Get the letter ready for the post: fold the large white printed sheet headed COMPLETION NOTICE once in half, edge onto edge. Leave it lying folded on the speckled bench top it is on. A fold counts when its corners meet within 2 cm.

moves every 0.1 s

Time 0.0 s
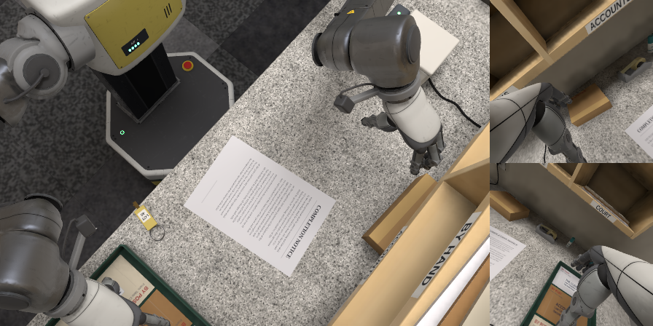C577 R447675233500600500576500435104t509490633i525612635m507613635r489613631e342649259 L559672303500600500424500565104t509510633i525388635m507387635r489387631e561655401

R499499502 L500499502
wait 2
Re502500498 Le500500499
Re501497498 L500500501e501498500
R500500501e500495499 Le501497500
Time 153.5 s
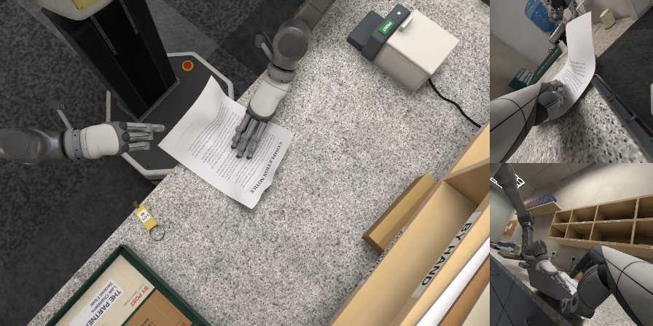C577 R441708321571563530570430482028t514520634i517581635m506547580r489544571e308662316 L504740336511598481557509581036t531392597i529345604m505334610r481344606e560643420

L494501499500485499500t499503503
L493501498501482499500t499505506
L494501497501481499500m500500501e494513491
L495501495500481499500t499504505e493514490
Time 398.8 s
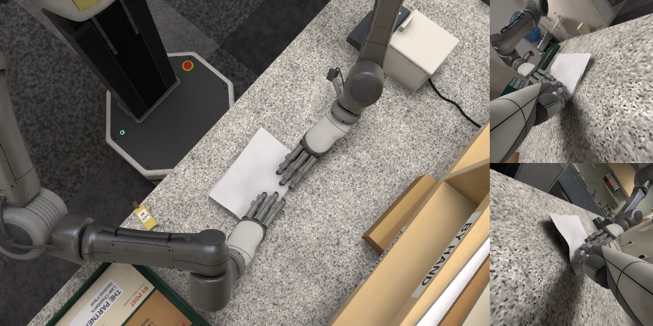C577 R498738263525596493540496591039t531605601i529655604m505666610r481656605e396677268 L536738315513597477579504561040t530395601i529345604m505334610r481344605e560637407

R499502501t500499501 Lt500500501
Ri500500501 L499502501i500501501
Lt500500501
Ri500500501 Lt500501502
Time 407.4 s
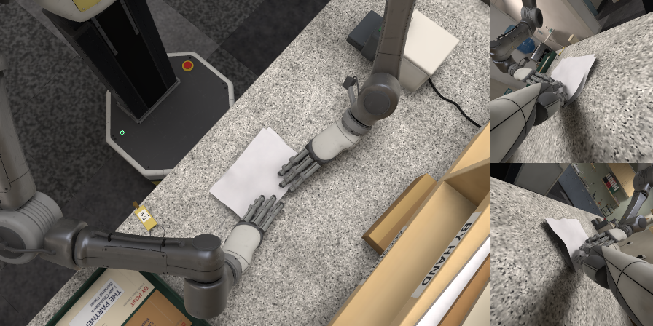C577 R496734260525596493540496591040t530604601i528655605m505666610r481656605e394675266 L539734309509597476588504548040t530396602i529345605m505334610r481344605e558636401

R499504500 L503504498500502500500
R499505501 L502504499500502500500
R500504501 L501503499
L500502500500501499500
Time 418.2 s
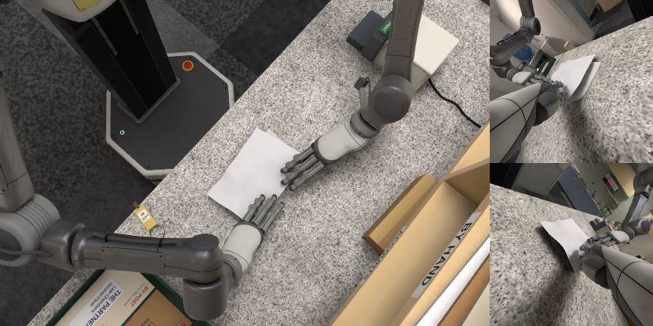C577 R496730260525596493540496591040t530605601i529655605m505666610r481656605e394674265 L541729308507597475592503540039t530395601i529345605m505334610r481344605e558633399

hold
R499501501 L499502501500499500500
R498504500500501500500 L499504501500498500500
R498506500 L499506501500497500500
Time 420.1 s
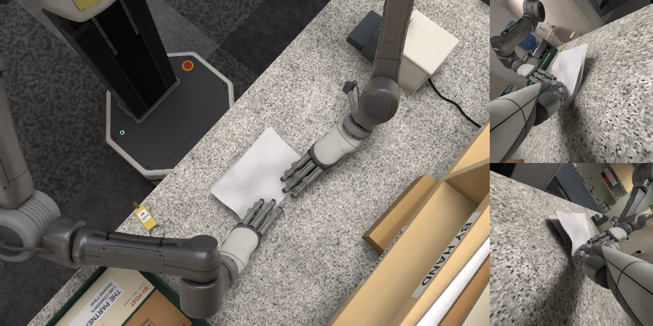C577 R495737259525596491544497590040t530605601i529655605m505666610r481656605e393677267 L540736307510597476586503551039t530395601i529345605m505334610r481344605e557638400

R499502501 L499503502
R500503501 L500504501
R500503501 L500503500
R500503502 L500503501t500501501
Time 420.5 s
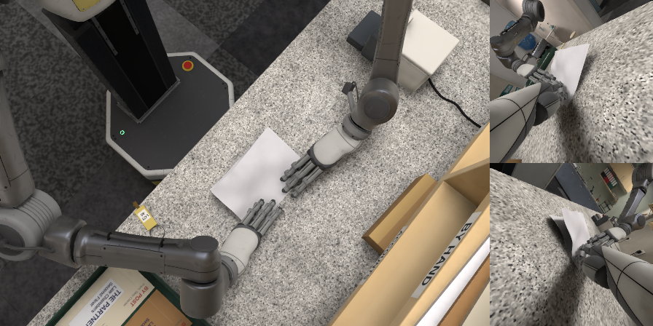C577 R495738259525596492544496590039t531605600i529655604m505666610r481656605e393677267 L540738307510597476586504551039t531394600i529345605m505334610r481344605e557640400

R499504502500500500500 L499504501
L499504501
R500503501t499498503
Lt499504504i499501501
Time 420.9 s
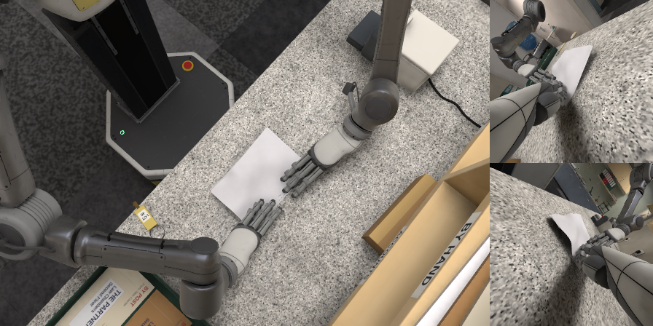C577 R495738259525596493544495589038t531607598i529655604m505666610r481656605e393677267 L540738307509597476586505551038t531393598i529344604m505334610r481344605e557641400

Rt499496504 Lt499504505
Rt499497503i501499501 Li499502501
Rt499496505
Rt499496505 Lt499505506
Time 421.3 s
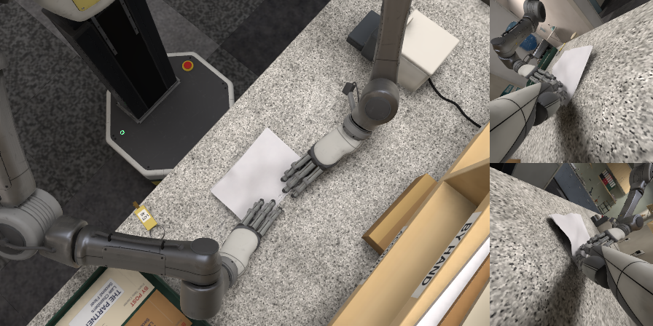C577 R495738259525596493544495590038t531606598i529655604m505666610r481656605e393677267 L540738307509597476586505551037t531393598i529345604m505334610r481344605e556641400

hold
Rt499495506 Li500500501
Lt498506506
Ri501499501 Lt498506507
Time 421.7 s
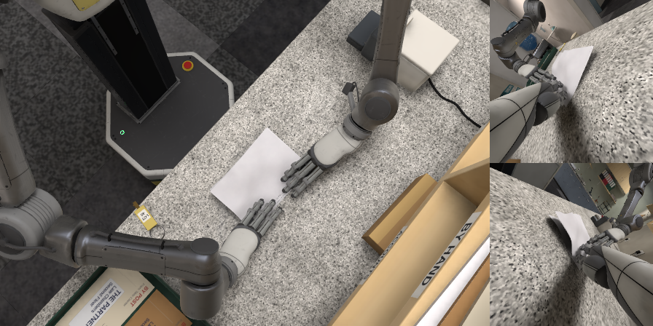C577 R495738259525596493544495590038t531606599i529655604m505666610r481656605e393677267 L540738307509597476586505551038t531394599i528345605m505334610r481344605e556641400

Rt498494507 Lt498507508
Lt499505506
Rt498493507 Lt498507508i501500500
Rt498493508
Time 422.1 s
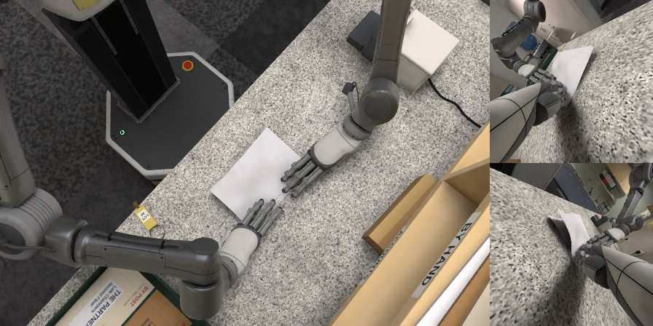C577 R495738259525596493544495590038t531606599i529655605m505666610r481656605e394677267 L540738307509597476586505551038t531394599i528345605m505334610r481344605e556641400

hold
Rt499495506 Lt498508508
Rt498493508 Lt498508509
Lt498507508
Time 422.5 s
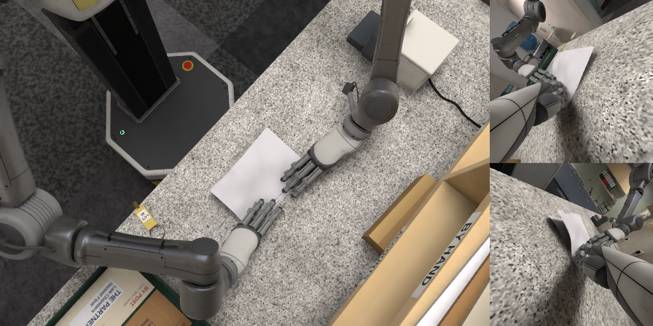C577 R495738259525596493544495590038t531606599i529655605m505666610r481656605e394677267 L540738307509597476586505551038t531394600i529345605m505334610r481344605e556641400

Lt498508510
Rt498492509 Lt498508509
hold
Lt498509509
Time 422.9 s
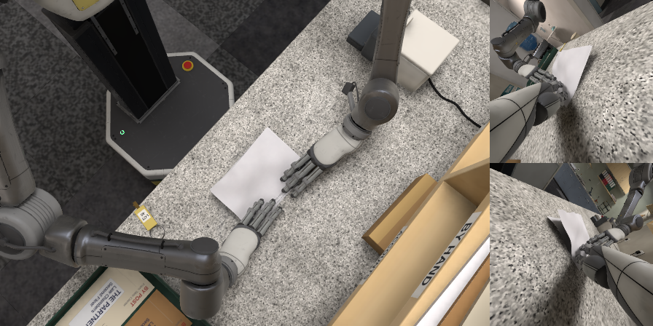C577 R495738259525596493544495590038t531606600i529655605m505666610r481656605e394677267 L540738307509597476586505551038t531394600i529345605m505334610r481344605e556641400

Rt498491509i502500500 Lt498509510
hold
Lt498509510
Rt498491510 Lt498508509
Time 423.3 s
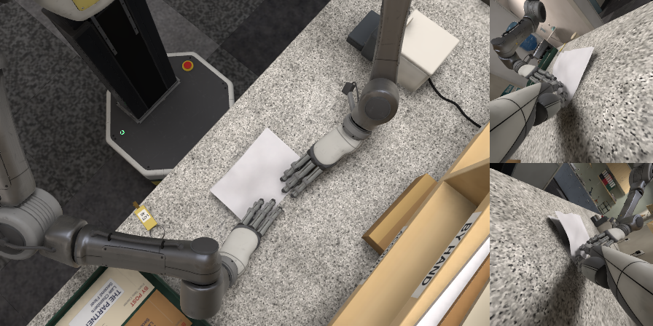C577 R495738259525596493544495590040t531605600i529655605m505666610r481656605e394677267 L540738307509597476586505551039t531395600i529345605m505334610r481344605e556641400

Rt498492510
hold
R499503500t498494508
Rt498492508
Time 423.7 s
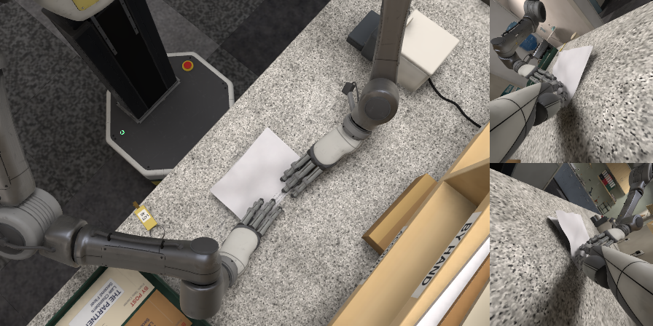C577 R495738259525596493544495590038t531606600i529655605m505666610r481656605e393677267 L540738307509597476586505551039t531395600i529345605m505334610r481344605e556641400

Rt498491509i501500500
Rt498491509
Rt498492508
Rt498492509
Rt498491509
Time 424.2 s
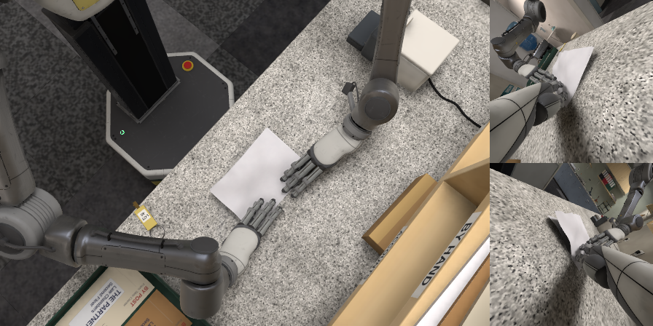C577 R495738259525596493544495589038t531606600i529655604m505666610r481656605e393677267 L540738307509597476586505551038t531395600i529345605m505334610r481344605e556641400

hold
Rt498492508
Rt498491509i500500501
Rt498490510
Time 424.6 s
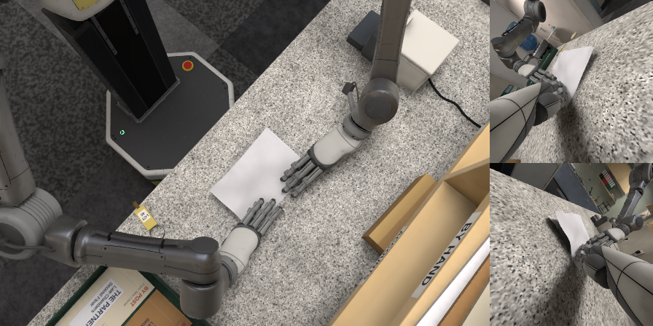C577 R495738259525596493544495589039t531606599i529655604m505666610r481656605e393677267 L540738307509597476586505551038t531395600i529345605m505334610r481344605e556641400

Rt497489511
hold
Ri500500499
Rt497489511 L500503501
R499502499 L500502501
R499501499i500500499 L500500501
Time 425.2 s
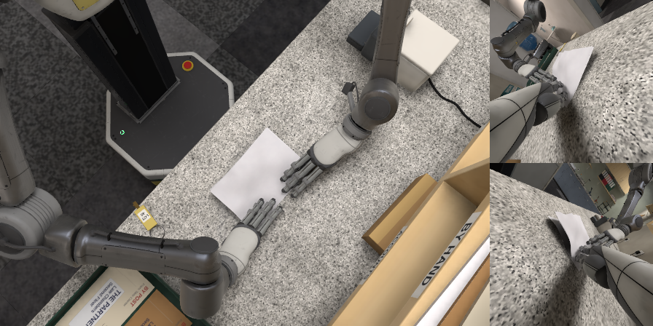C577 R495738259525596493544495590039t530605601i529654606m505666610r481656605e393677267 L540738308509597476586505551039t531395600i529345605m505334610r481344605e556641400

R499500499i500500499 L500498501
R499500499t497490510i500500498 L500497501t498508508
Rt497490510i501500497 L501496501
Rt497490510i501504491 L501495501t498506506
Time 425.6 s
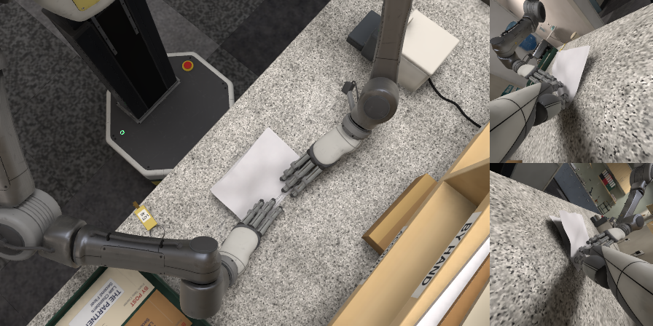C577 R495737259525596493544495590041t530602604i528653608m505666610r481656605e393677267 L540737308510597476586504551043t529399605i529345605m505334610r481344605e557639400

Rt498491508i501504492 L500494500t499503504
Rt498493506i500503498 L500493500
Rt498492508i500502500 L500492501t501496496
Rt499495505i500499503 L499491501t502493493
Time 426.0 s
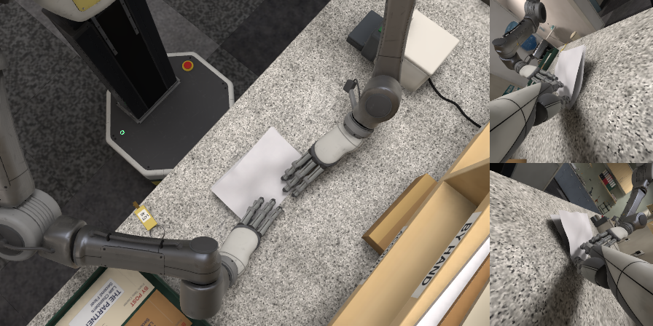C577 R495737259525597493544495590044t530601604i529657602m505666610r481656605e393677267 L540734308510597476586503551045t529401608i529345605m505334610r481344605e558636400

Rt499496505i500498503 L499490501
Rt500498502 L499490501
Rt499496505
Rt499496505 L500498501
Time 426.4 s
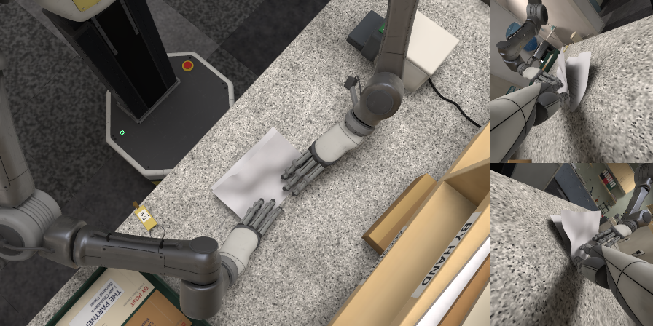C577 R495737259525596493544495590042t530602603i529655604m505666610r481656605e393677267 L540731308510597476586503551040t530396602i529345605m505334610r481344605e559634400

Rt499496505
Rt498494506
Rt499496505
hold
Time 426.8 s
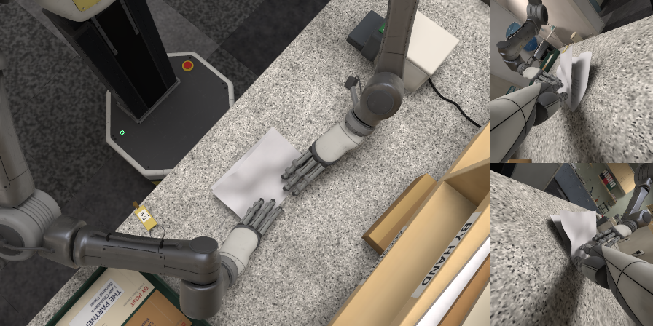C577 R495737259525596493544495590042t530602603i529655604m505666610r481656605e393677267 L540731308510597476586503551040t530396602i529345605m505334610r481344605e559634400

Rt499495505
Rt499497504
L501500505498498499500
Rt499497503 L503500511496494497500
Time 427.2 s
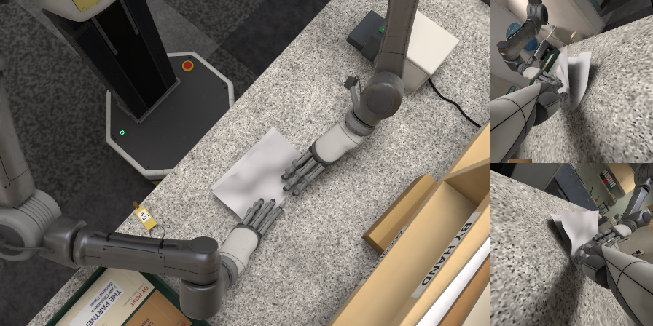C577 R495737259525596493544495590041t530603602i529655604m505666610r481656605e393677267 L540731308511596475586503552040t530396602i529345605m505334610r481344605e559634402

Rt499497503 L504500514494492495500
Rt500498502 L504500514493492495500
Rt499497504 L502501511494492495500
L501503507494492496500
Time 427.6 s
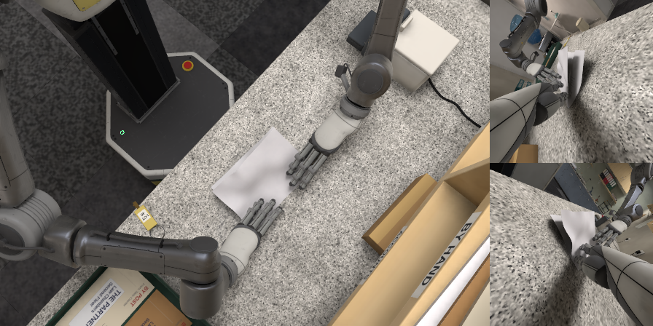C577 R495737259525596492544496590041t530604602i529655604m505666610r481656605e393677267 L542731313521593469579502561040t530396602i529345605m505334610r481344605e561635412

L500504504496495497500
L500506502
Rt499498502 L499506501
L499508501
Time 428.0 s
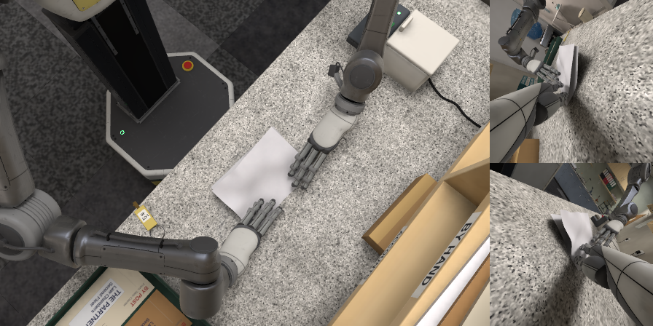C577 R495737259525596492544496590041t530603602i529655604m505666610r481656605e393677267 L543734314525591467576503565040t530396602i529345605m505334610r481344605e561638414

L499507501
L500505500
L500504500
L499504501
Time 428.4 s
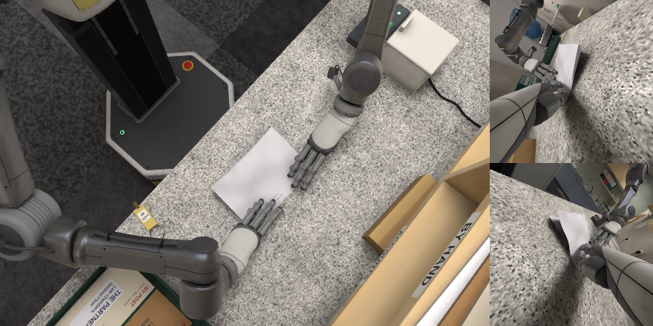C577 R495737259525596492544496590041t530603602i529655604m505666610r481656605e393677267 L543736313525591467576503565039t530395601i529345605m505334610r481344605e560641414

L499504501
Rt500499502 L499505501
L499504501500500499500
Rt500500501
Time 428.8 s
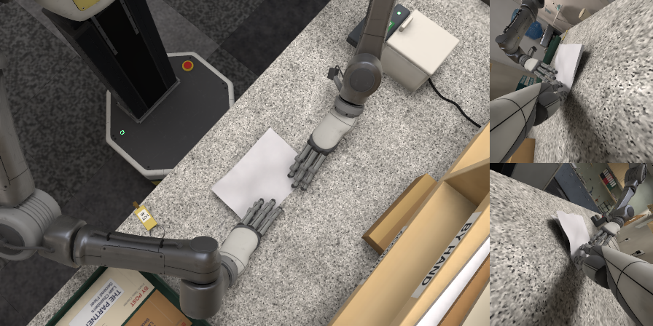C577 R495737259525596492544496590041t530603602i529655604m505666610r481656605e393677267 L543737313524591467576504565038t531394599i529345605m505334610r481344605e559643415

Rt499498503
L498503501i499500500
Rt500499501 Lt499503503
Rt500498502
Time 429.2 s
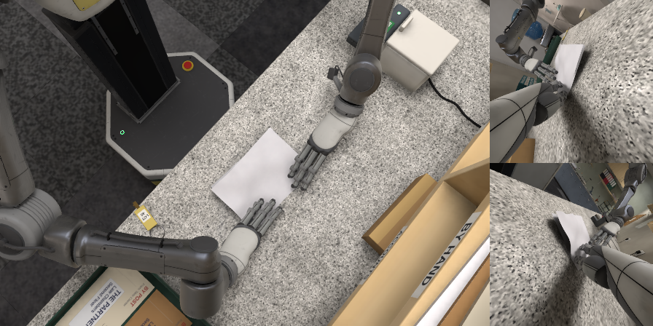C577 R495737259525596492544496590040t530604602i529655604m505666610r481656605e393677267 L543737313524591466576504565037t531393598i528345605m505334610r481344605e559643415

Rt500499501 Lt499504505
Lt499503504i501500500
Lt499504505
Lt499505506
Lt498506507
Rt500500501
Lt498506507
hold
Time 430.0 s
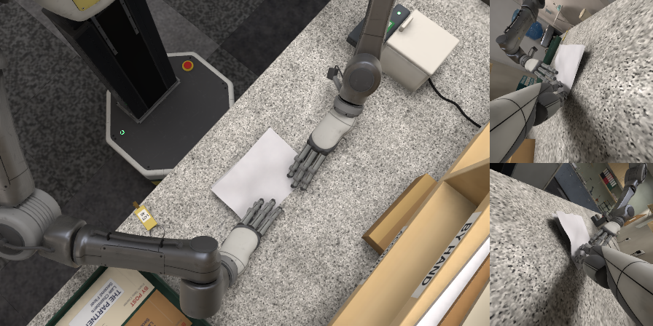C577 R495738259525596492544496590040t530605601i529655604m505666610r481656605e393677267 L543737313524591466576504565038t531394599i529345604m505334610r481344605e559643415

Lt498507507
Rt499498502 Lt498507508
Rt500500501
Rt500498502
